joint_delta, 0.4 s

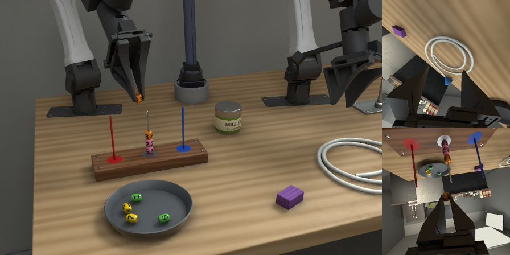R joints 30 -24 130 20 97 5, 361 -144 960, 76 30 -58, -37 93 0, 15. L joints -9 -25 131 42 85 35, 323 300 910, 54 -1 -84, -56 74 -37, 75. Camera 1150 -115 1277, -89 9 -45, 10 99 -1

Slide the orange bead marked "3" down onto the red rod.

R362478526496391423496
